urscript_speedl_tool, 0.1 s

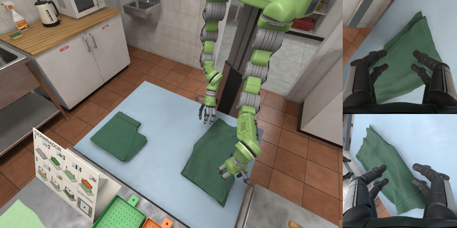R 212 828 640, -14 82 -55, -19 53 83, 56, tips 18 -36 147, 18 36 146, -18 36 146, -18 -36 146. L 290 834 309, 0 100 -1, -97 -1 -25, 55, tips 18 36 146, 18 -36 146, -18 -36 147, -18 36 146. Base. Camera 1764, 0 77 64, 100 -1 0

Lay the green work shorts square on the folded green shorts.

speedl(in_tool([0.047, -0.044, 0.018, -0.14, -0.01, 0.68]), a=5) # right
rq_move(142) # right
set_thumb([0.000, 0.000, 0.000]) # right
set_index([0.000, 0.000, 0.000]) # right
set_middle([0.000, 0.000, 0.000]) # right
set_ring([0.000, 0.000, 0.000]) # right
speedl(in_tool([-0.040, -0.040, -0.028, 0.00, 0.03, -0.54]), a=5) # left
rq_move(143) # left
set_thumb([0.000, 0.000, 0.000]) # left
set_index([0.000, 0.000, 0.000]) # left
set_middle([0.000, 0.000, 0.000]) # left
set_ring([0.000, 0.000, 0.000]) # left
set_base([0.000, 0.000, 0.00])
